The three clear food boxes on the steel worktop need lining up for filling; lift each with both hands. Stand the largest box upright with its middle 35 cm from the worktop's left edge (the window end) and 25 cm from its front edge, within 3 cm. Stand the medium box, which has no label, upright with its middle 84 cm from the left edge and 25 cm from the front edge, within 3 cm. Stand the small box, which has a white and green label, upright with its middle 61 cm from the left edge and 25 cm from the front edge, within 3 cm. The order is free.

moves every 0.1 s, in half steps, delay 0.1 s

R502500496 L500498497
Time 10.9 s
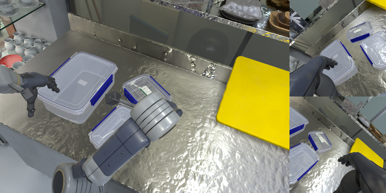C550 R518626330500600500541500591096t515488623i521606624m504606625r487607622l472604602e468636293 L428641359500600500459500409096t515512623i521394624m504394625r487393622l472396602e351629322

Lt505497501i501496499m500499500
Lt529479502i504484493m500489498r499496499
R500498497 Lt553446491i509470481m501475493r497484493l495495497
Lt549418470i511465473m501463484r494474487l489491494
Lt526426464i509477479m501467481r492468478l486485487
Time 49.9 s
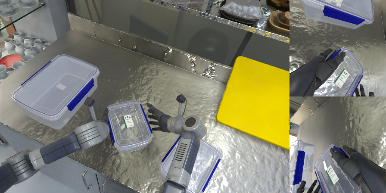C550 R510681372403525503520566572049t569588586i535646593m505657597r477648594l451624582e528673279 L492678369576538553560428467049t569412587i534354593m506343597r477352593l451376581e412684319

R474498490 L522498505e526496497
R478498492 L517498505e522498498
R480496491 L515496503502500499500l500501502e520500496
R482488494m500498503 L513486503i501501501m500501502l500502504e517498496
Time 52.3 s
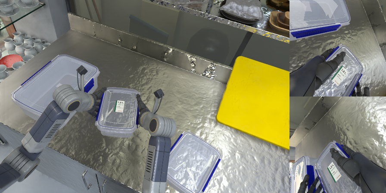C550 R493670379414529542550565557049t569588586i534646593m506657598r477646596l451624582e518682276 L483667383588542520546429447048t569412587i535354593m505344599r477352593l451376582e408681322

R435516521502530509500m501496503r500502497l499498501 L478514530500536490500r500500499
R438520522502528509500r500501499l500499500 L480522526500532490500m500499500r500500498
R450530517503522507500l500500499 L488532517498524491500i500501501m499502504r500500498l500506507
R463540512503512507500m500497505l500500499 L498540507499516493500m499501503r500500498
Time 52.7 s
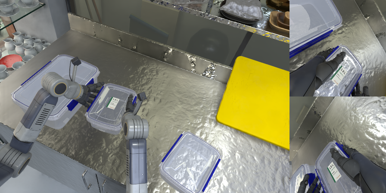C550 R484674384427528562562565544049t569588586i534646593m506657597r477648593l450624581e510685275 L475671391591542497531429436050t569412587i534353592m506342594r477351591l450375580e402680323

R475536504503504507500m500496506l500500499 L507538497r499500498
R484524500l500500498 L512526490497504493500r499499497l500507508
R487510500m501495507r500499502 L514514489r500499497
Rr500498502l499500498 Li500502502m500501502r500499497l501507509
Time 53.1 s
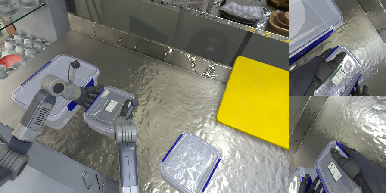C550 R481682386431528567564565540049t569588586i534646593m506658596r477649592l451625580e507688272 L473679393591541491526429434050t569412587i534353592m506342596r476350590l450375580e401682321

Rl499500498 Li500502503r500499496
Rm500494507l499500497 L515504490r499498496l500508509
R488502502m500494508 Lr499498495
R497502497l498500497e509502495 L506504495m500501502
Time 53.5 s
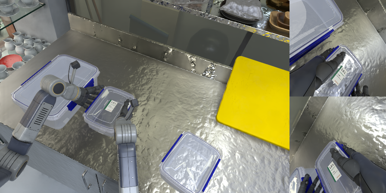C550 R481682386431528567565565540049t569588586i534646593m506658596r477647594l451626579e507688272 L472679393590542491526430434049t569412587i535354593m506343597r477350590l451376581e401682322

R511500491 L496502498r500500499
R521500488m499494508l498501497 L487502503r501501502
R526494484r500501500l500500499 L481496505i500499499m500499499r501501502
R521466488m498498502l501499501 L484464503l500501501
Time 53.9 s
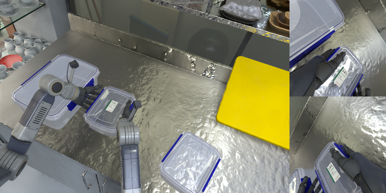C550 R483682385430526566563566541048t569588586i534646593m507654602r477647594l449625580e509688270 L471679393591541490525429434047t569412587i535355595m506345600r477352593l451381587e400682321

R515436490m500503496l501499502 L492428499l500497497e493468529
R523424484500502500500m500505493l501500500 L507414489502502499500l500494494
R540428470500504500500 L524418478502504499500l500495494
R560444454500504500500 L550442460502504496500l500497496
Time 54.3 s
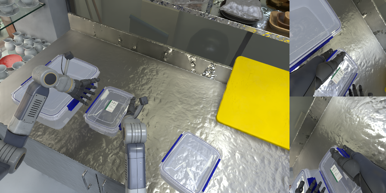C550 R488671382430526567563566540047t569588586i534646593m506652604r477648593l450623583e511686273 L469667394592539490523428435049t569412587i535354593m506343598r477352593l451379586e399677326

R573462441500506500500m500504495 L573468447503506495500
R582474436500506500500 L585484439503508495500
R582480436500506500500 L589490438503506495500e533506494
R582484436501506502500 L589494438503506495500
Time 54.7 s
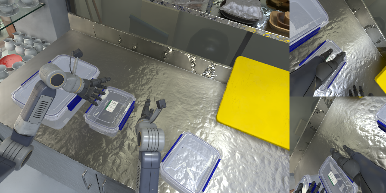C550 R506661369434526570565566537049t569588586i534646593m506657598r477648593l451621585e517688269 L486658382592536486517429432049t569412587i535354593m506343598r477352593l451379585e407676327

R581486435500506500500e530512471 L586496438503508495500
R581486435500506500500 L583496438503508495500
R581488435500506500500 L582494439503506495500
R581492435500506500500 L579494442503506495500
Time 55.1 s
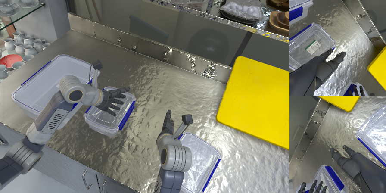C550 R521658357437525573566566534049t569588586i534646593m506657598r477648593l451621585e521690264 L503657370593533482512430430049t569412587i535354593m506343598r477352593l451379585e414676325

R579492436500506500500 L578494440503508495500e536494494
R579494436500506500500 L578496440503508495500e536492494
R581496435500508500500 L576498441503506495500e539494491
R581498435500508500500 L576502441502506496500e542494489
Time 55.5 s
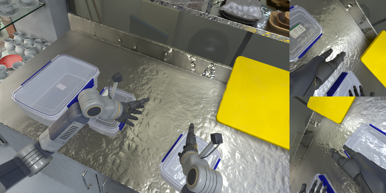C550 R540657343441525577568567531049t569588586i534646593m506657598r477648593l451621585e526691259 L521656357593530478505431428049t569412587i535354593m506343598r477352593l451379585e422676324

R579500436500506500500 L576502441502506496500e542494489
R578504437500506500500 L573506441503506495500e540494486
R575508440500506500500 L570508444503506495500
R561512448499506498500 L559510452503506495500
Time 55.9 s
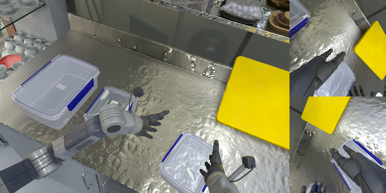C550 R560657327446525580570567527049t569588586i534646593m506657598r477648593l451621585e532691252 L540657342593527474499433426049t569412587i535354593m506343598r477352593l451379585e434674320

R545514461 L544512465
R524508478500502500500 L521508481
R505502493
hold
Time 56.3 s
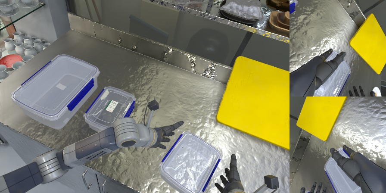C550 R569660320447525581570567525049t569588586i534646593m506657598r477648593l451621585e534691250 L548660336592526472496434425049t569412587i535354593m506343598r477352593l451379585e437674318

hold
hold
hold
R497496500
R496496501 L494498499
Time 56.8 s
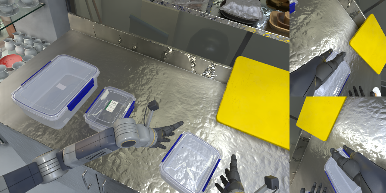C550 R569660320448525581570567525049t569588586i534646593m506657598r477648593l451621585e533691250 L548660336593526472496434425049t569412587i535354593m506343598r477352593l451379585e437674318

hold
hold
hold
R499524498 L499524498
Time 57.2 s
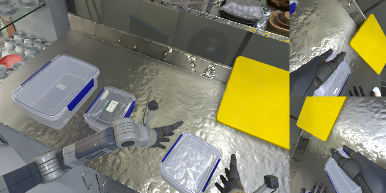C550 R569660320448525581570567525049t569588586i534646593m506657598r477648593l451621585e533691250 L548660336593526472496434425049t569412587i535354593m506343598r477352593l451379585e437674318

R499550498 L499550498
R497566500500498500500 L496566498
R497568500 L496568498e477530485
R497562500 L497562500e480524488
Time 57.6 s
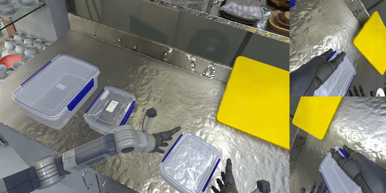C550 R569671320447525581570567525049t569588586i534646593m506657598r477648593l451621585e528695247 L548671336593526472496434425049t569412587i535354593m506343598r477352593l451379585e434679315

R496548501 L499548498e487518487
R487526506 L508526491e501506492
R477506513 L517508483
R474498516 L521498481
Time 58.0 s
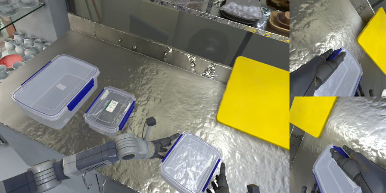C550 R567680321447525581570567525049t569588586i534646593m506657598r477648593l451621585e522699243 L550680335593526472496434425049t569412587i535354593m506343598r477352593l451379585e432683312

R476498514 L519496482l500498498
R477498513l499503496 L516496485l500498497
R477496513 L515494483r500501501l499500499
R482486512 L510486484
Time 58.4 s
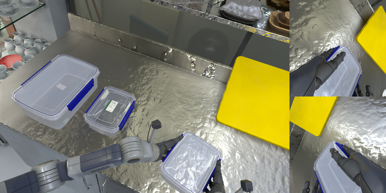C550 R564680324448527581571566524050t569588586i534646593m505659595r477649592l451626579e521699243 L553680333592528473498434425050t569412587i535354593m506341595r477350591l451374580e435681312

R485474510m500497504l499498503 L509474485m500503504l499502502
R487458506l499497504 L507458487m500504505r500503504l499502503
R485448504m501496505r500497504l500496505 L506446485m500505506l499503504
R487446506m501496506r501497504l500495506 L506442485m500505506r500503505
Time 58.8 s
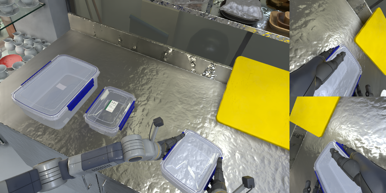C550 R564674324448527581572566523050t569588586i534647593m505659595r477650591l450626578e523698245 L553674333592528474499435424050t569412587i535353592m506341594r477351591l450374578e437679313

R485452507m501495506r501497504 L507450487i499501501m500505506l500504506
R485470507i500499501r501497504l500496505 L507468487m500505507
R485488507m501495507r501497504l500496505 L507484487r501504505l501504505e501494504
Rm500495507 Lr501504505l501505506
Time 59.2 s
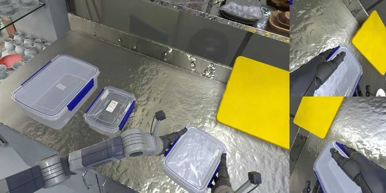C550 R564667324449528581572566523050t569588586i535646593m506658595r477649592l451624581e527695249 L553667333592529474499435424049t569412587i534354593m505342596r476351592l450374579e440676315

Rm500494507r500497504l500496505 Lm500505506l501504506
Ri499499501m500494508l500496505 Lm500505507
R483496511m501494508 L504496486
R472496523505494503500 L494496499497500493500i501500500l501505507
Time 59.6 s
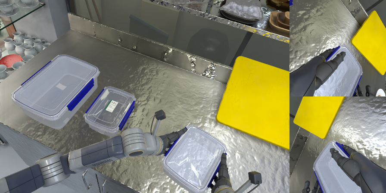C550 R564667324449528581572566523050t569588586i534646593m506658596r477648593l451624582e528695249 L553667333592529474499435424049t569412587i534354593m505342597r477353594l450375580e439675315

R459498538504490505500m501493508l499496505 L481496515497496493500
R444500558504488505500e493498511 L467498529497494493500m500505506r501501502l501505506
R434502571504486505500m501493508l499497504 L456500541497492493500
R428504579505484506500r501498503 L449502549497492493500m500505506
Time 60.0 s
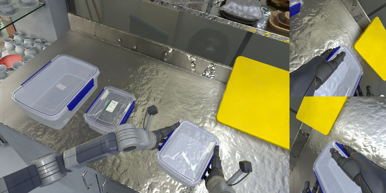C550 R558667332445528579571565526049t569588586i534645593m506657597r477647594l450624582e527694250 L546667341593529479503435424049t569412587i535354593m506343598r477352594l451376582e435677316

R423506583505484506500i500501500 L446504554497490493500r500502503
R421508584505484506500 L444506555495490494500e461516506
R421512584505484506500m500494507 L446510554495490494500l500503504e463514505
R423516580504484505500r500499502l501496505 L450518553497490493500e465518495
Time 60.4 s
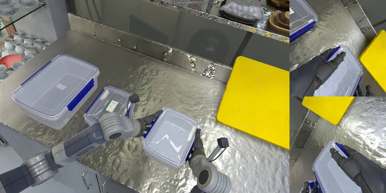C550 R545669348437528573568566533049t569588586i534646593m506657598r477647594l450624581e525693256 L532669356595529488510435424049t569412587i535354593m506343598r477352593l451377583e427681318

R428522573504484505500 L455524546497492493500l500503504e468520489
R443534554505488506500m501495507l501496505 L471532528497494493500e476522486
R458542531 L490538510r500503503
R471536515 L505536496
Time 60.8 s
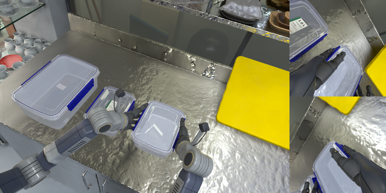C550 R535678361432528568565565538049t569588586i534646593m506657598r477648593l451623583e522692259 L521677368596529495516435425049t569412587i535354593m506343598r477352593l451376582e418686316

R478526508l500497503 L511524488r500503503
R480514504 L513512484r500503503
Rr500498502l499498503 Lm500504505l500503503
Lr499503502l499502502
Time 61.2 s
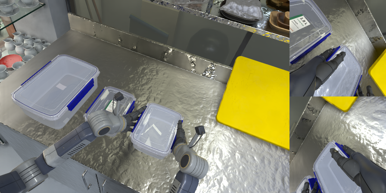C550 R535681362432528568566565539049t569588586i534646593m506657598r478648593l452622584e521693258 L521681368596529496516436425048t569412587i535354593m506344598r478352594l451377584e418687314

Rl499498502 Lr499503501
R481500505m500495506r499499501l499498502 L513500487r499502501l499501500
R490500500 L502500493r499501500l499501501
R502500496m500496505 L490500498497502493500r500501500
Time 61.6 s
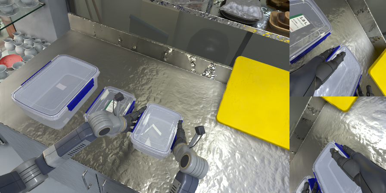C550 R535681361432528568565565539048t569588586i534646593m506656599r478648594l451622584e521693258 L521681368596528495515435425049t569412587i535354593m506342597r477354595l451377583e417687314

R515500490l499500500 L480500504r500499499
R524494486m499498502r498501498l500502498 L474494506
R519472479m499501499r499502497 L473472499m499500500r500499500l501499498
R506448475m500504495 L477450488m500497496r500499500l501498498
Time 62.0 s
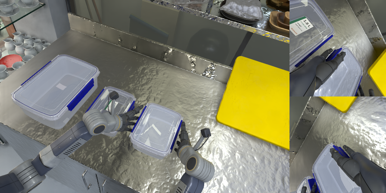C550 R539680359431526567563566540047t569588586i534646593m506653603r477645597l450623583e522693257 L517680369596526495514434426047t569412587i535354593m506347603r477353594l450378584e415688313

R497428471m500504495 L482430478m500496495e500480523
R495418471r500503496 L484418474l500499499
R493414469500498500500 L484414474
R492414468 L485414471
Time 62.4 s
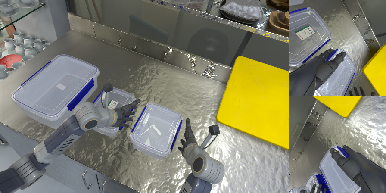C550 R539664353431525567563566540049t569588586i534646593m506656599r477646596l450623582e526690260 L513664364597526495514434426049t569412587i535354593m506343598r477352594l451376582e415685317

R492416468e530468525 L486416470
R492420468e532466523 L485420471
R492434471 L486434473
R491450476 L488450479
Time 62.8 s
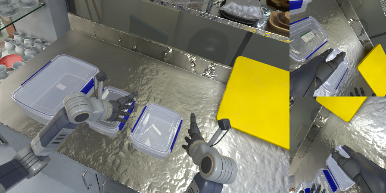C550 R537645346430525567563566540049t569588586i534646593m506656599r477647595l450623582e533682267 L510645357596526495513434426049t569412587i535354593m506343598r477352594l451377583e420676324

R494472487 L491472489
L496490495
hold
R499500498
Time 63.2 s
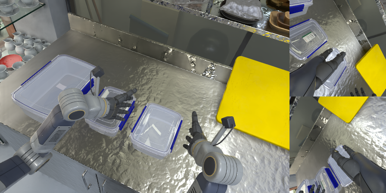C550 R537642344430525567563566540049t569588586i534646593m506656599r477647595l450623582e534680268 L509642356596526494513434426049t569412587i535354593m506343598r477352594l451377583e421674325

hold
hold
hold
hold
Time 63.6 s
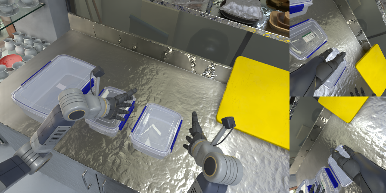C550 R537642344430525567563566541049t569588586i534646593m506656599r477647595l450623582e534680268 L509642356597526494513434426049t569412587i535354593m506343598r477352594l451377583e421674325

hold
hold
hold
hold
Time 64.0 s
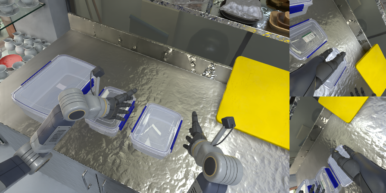C550 R537642344430525567563566541049t569588586i534646593m506656599r477647595l450623582e534680268 L509642356597526494513434426049t569412587i535354593m506343598r477352594l451377583e421674325

done
